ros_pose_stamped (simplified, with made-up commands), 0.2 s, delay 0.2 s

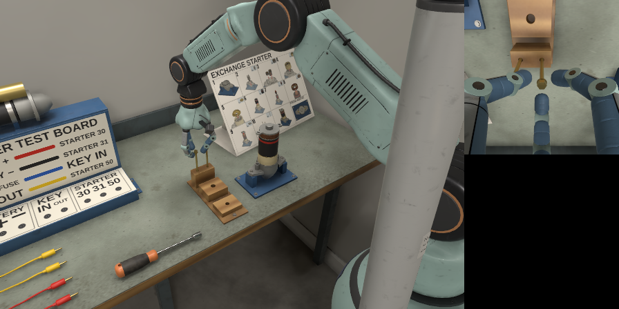R 596 111 139, 0 0 -100, 51 86 0, 26, tips 0 -21 146, 18 10 146, -18 10 146. Base. Camera -173 501 744, 67 -45 -59, -56 -83 -1
pose: {position: {x: 0.5961, y: 0.1109, z: 0.1392}, orientation: {x: 0.263, y: 0.965, z: 0.001, w: 0.002}}
gripper: {position: 0.0257}
thumb: {thumb_x: 0.0000, thumb_y: -0.0213, thumb_z: 0.1462}
index: {index_x: 0.0181, index_y: 0.0105, index_z: 0.1461}
middle: {middle_x: -0.0176, middle_y: 0.0104, middle_z: 0.1461}
base: {forward: 0.0000, left: 0.0000, turn_left: 0.000}

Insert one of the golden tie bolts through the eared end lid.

gripper: {position: 0.0132}
thumb: {thumb_x: 0.0000, thumb_y: -0.0140, thumb_z: 0.1462}
index: {index_x: 0.0123, index_y: 0.0074, index_z: 0.1462}
middle: {middle_x: -0.0125, middle_y: 0.0071, middle_z: 0.1462}
base: {forward: 0.0001, left: 0.0001, turn_left: 0.000}
